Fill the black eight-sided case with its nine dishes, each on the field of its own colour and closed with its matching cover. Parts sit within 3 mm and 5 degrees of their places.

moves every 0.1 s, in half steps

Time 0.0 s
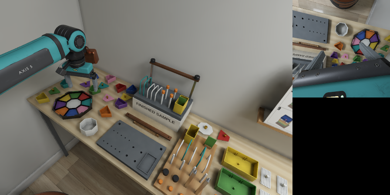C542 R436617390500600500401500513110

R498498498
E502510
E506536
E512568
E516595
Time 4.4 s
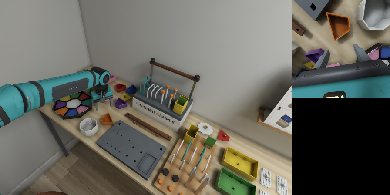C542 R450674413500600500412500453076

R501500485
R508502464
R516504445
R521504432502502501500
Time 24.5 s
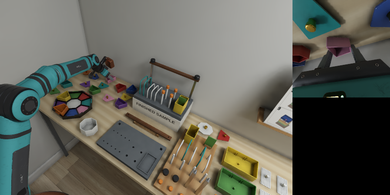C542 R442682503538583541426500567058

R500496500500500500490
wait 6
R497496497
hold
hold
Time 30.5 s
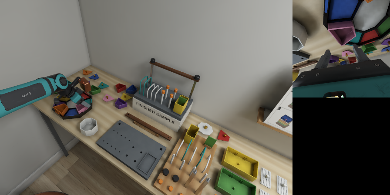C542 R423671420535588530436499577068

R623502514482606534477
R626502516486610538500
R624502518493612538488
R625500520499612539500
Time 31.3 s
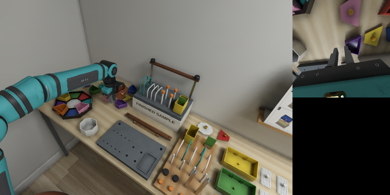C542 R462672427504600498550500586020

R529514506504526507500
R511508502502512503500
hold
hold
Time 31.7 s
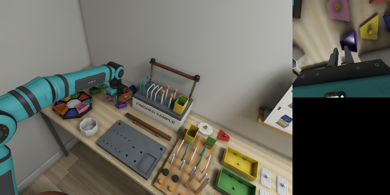C542 R466674428500600500561501579020

hold
R496510498
R496522498
R496534498
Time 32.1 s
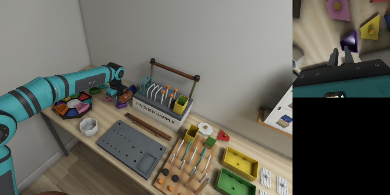C542 R466676428500600500561501579020

R499538498
R499534498502500499500
R499528498
R499516498
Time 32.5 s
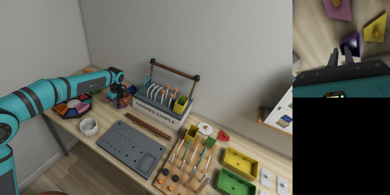C542 R466682428500600500561500579020

R498508497
hold
hold
R497498500
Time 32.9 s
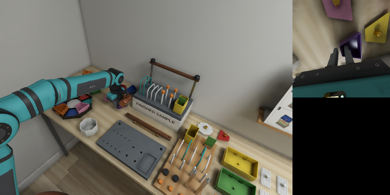C542 R466684427500600500561500579020

R497498500500500500480
hold
hold
hold
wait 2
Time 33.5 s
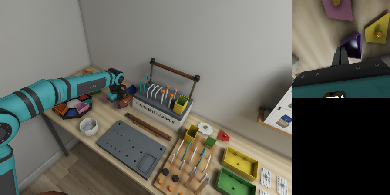C542 R466684428500600500561500579002

R493486498500494500500
R483470498500486500500
R458440497500466500500
R430416498500444500500
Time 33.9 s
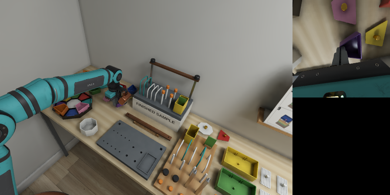C542 R462678427500600500551500586002

R404410498502420499500
R385424497500406500500
R376452495500398500500
R374478496500396500500
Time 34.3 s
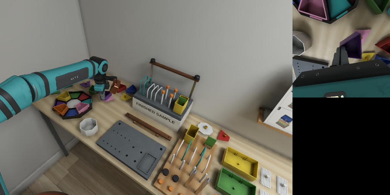C542 R443667427501600500498500600002

R376492495500394500500
R374498496500394500500
R375498495499394502500
R373498495499396502500
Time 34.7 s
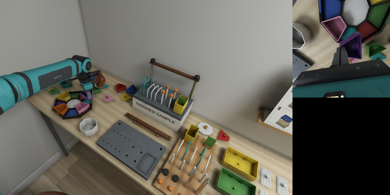C542 R422667427501600500440501580002

R375498496501396503500
R374498495501396501500
R375498497501394502500
R377498496500396500500
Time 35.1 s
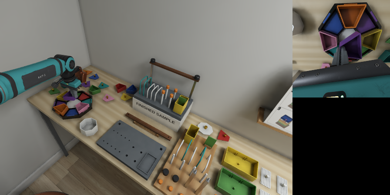C542 R401666426501600500404501529002

R386500496498404501500
R401502496498416502500
R430508498500440502500
R456514498500464502500
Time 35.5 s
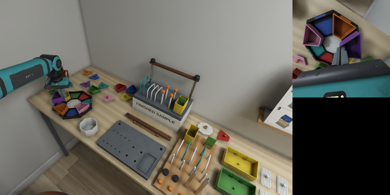C542 R385668426501600500401501484002

R480514499500482502500
hold
hold
hold
hold
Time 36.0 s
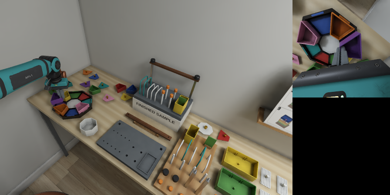C542 R383669426500600500402500479002

R500506498
R500516498
R500526500
R500530500
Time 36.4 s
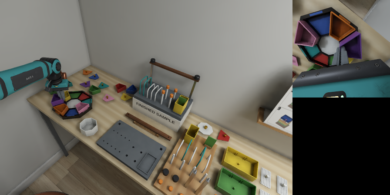C542 R383672426500600500402500479002

R500532500
R500530498
R500528498
R500522498
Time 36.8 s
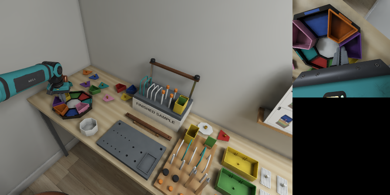C542 R383678426500600500402500479002

R500516498
R500512498
R500508498
hold
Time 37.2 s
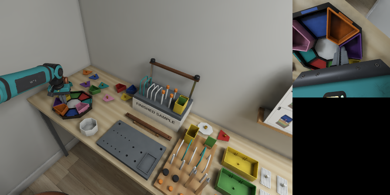C542 R384680426500600500402500479002

R498502498
hold
hold
R500502498500500500513
hold
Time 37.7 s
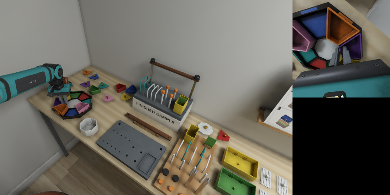C542 R384681426500600500402500479015

hold
hold
R498490498
R498478498
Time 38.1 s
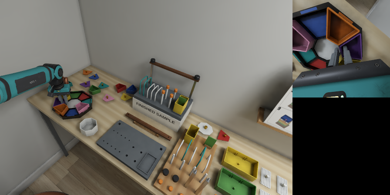C542 R383680426500600500402500479015

R505462503500502500500
R518446510502506500500
R544448526506516501500
R573462544508526502500
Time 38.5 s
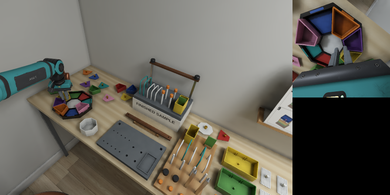C542 R388673429500600502401500484015

R600482563512536500515
R621492577514542500500
R630496581516546499529
R635496582516548498500
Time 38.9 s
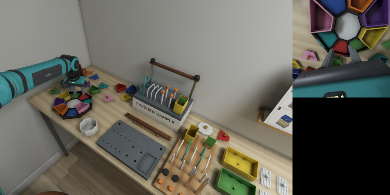C542 R407671442500600509400500509045

R636498583516548497516
R635496584515548494500
R637498585515548493515
R637496585516548491500
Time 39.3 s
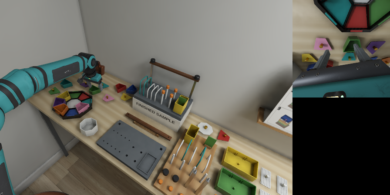C542 R431671456506598517407500536076

R637496583516548492500
R638496582516548491500
R631496579513546491500
R619498572511542491500
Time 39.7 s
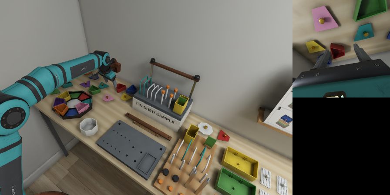C542 R454671470516596521420499561076

R594504556509534491500
R563510537507522492500
R533512519503512495500
R513506507
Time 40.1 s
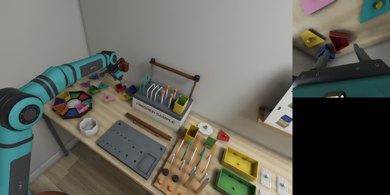C542 R464673476521595522429500570076

R501502501501502499500
hold
R499498499
hold
R499498499
R497508500
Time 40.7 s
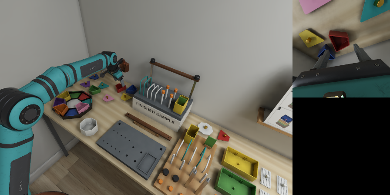C542 R465673477522595522429500571076

R497522500
R497534500
R499538499
R497534497
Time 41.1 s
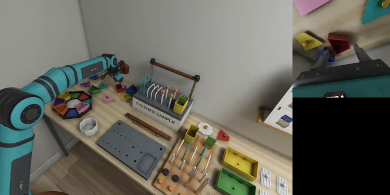C542 R465679477522595522429500571076

R497526497
R499516499
R499508499
R499502499
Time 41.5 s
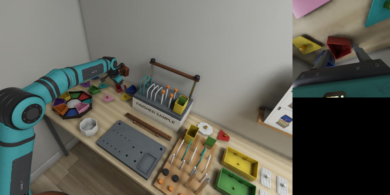C542 R465683477522595522429500571076

hold
R497498497500500500460
R499498499500500500460
R499496499500500500460
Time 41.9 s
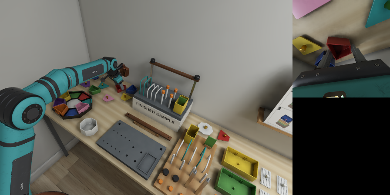C542 R465683477522595522429500571058

R499496499500500500490
R499496499500500500490
R497496497500500500490
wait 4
R493486496501494499500
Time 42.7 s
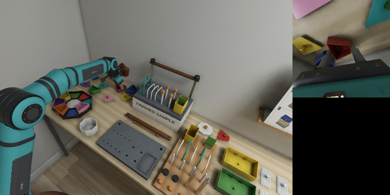C542 R465683477522595522429500571058

R483470492501486499500
R459440478500466500500
R433418467500444500500
R407420453500422500500
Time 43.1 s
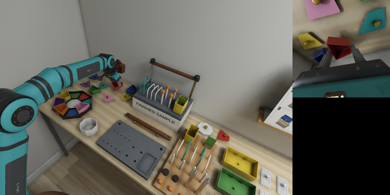C542 R457673473517595526415500553058

R390440445500408500500
R383468438500400500500
R378486436498396501500
R376496436498396502500
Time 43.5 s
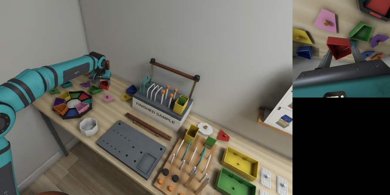C542 R438668463500595531400501497058

R376498434500396502500
R378500433500396502500
R379498431499396502500
R389498435499404502500
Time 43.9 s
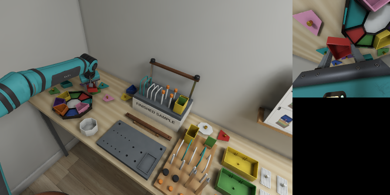C542 R417668452483595525420501441058

R403498444499416502500
R431498457499440502500
R456498473499462501500
hold
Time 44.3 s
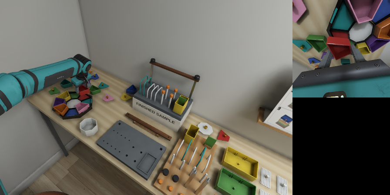C542 R406668445475595518444501417058

hold
hold
R499498498
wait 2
R499508498
R499516498
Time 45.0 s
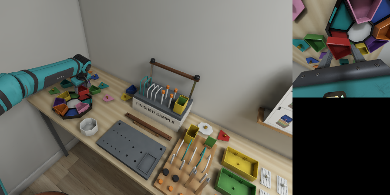C542 R406668445474595517445500416058

R497526499
R499532498
R499534498
R499532498
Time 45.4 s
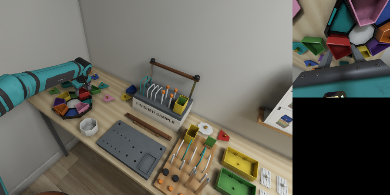C542 R406674445474595517445500416058

R499526498
R499522498
R499516498
R499512498
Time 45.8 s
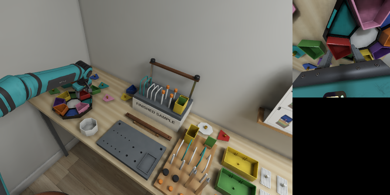C542 R406678445474595517445500416058

R499506498
R501504497
hold
R499502498499500498500
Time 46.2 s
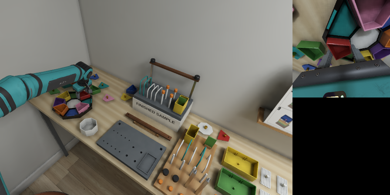C542 R406679445474595517445500416058

hold
hold
hold
R499502498500500500513
hold
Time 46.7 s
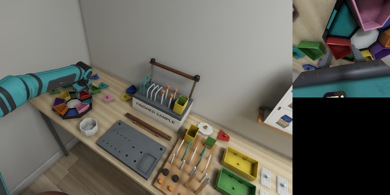C542 R406679445474595517445500416061

hold
hold
R501488497
R501478497
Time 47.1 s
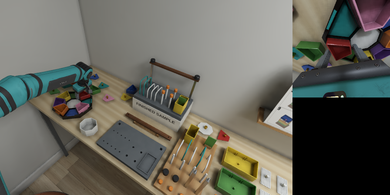C542 R406680445474595517445500416071

R505462504498500497500
R510450515496498493500
R523454535490498485500
R541472559485496477500
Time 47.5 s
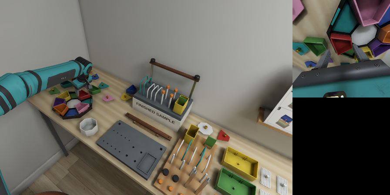C542 R407673448478596514446500416071

R553488575480496470503
R558500584478496466500
R549504571484498470504
R534512547489498479500
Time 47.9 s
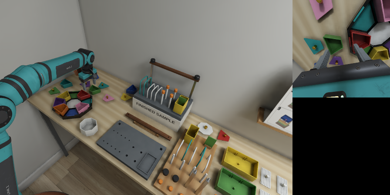C542 R417672461495600503448499415076

R519512523
R508508509
hold
R500498500499500498500
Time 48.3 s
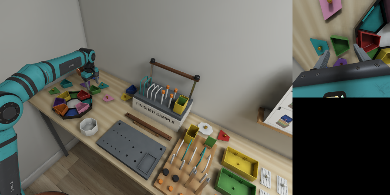C542 R419674464500600500448500415076

hold
hold
R499510498
R499524498
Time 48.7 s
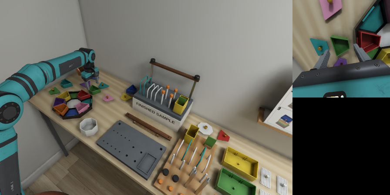C542 R419675464500600500448500415076

R499536498
R499540498
R498534497
R499528498
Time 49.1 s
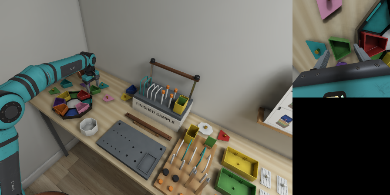C542 R419681464500600500448500415076

R499516498
R499510498
hold
hold
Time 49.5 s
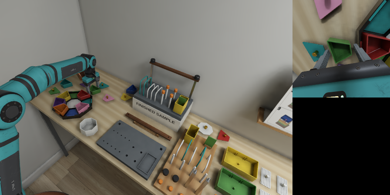C542 R419684464500600500448500415076

hold
R499496498502500499460
R499496498502500499460
R499496498500500500460
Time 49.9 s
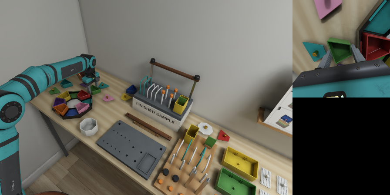C542 R419684464501600500448500415058

R499498498500500500490
R499498498500500500490
R499498498500500500490
hold
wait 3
